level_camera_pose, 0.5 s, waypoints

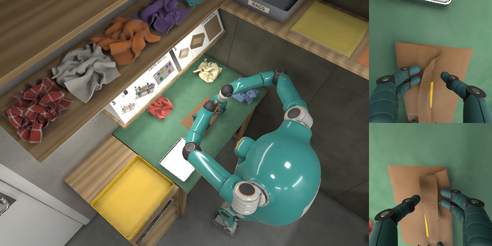R 218 1390 932, -17 98 13, 77 21 -60, 40, tips 0 -29 145, 12 28 147, -12 28 147. L 112 1388 814, -16 98 13, -77 -21 61, 40, tips 0 29 145, 12 -28 146, -12 -28 147. Base. Camera 1422, 1 86 51, 100 -1 0
R554847483483598513577521440040t500500500i500500500m500500500 L528847454484598513423479561040t500500500i500500500m500500500 B500500500

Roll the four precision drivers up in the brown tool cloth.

R553847484t500501500i500499500m500499500 L527847455484598513423479561040t500499500m500501500
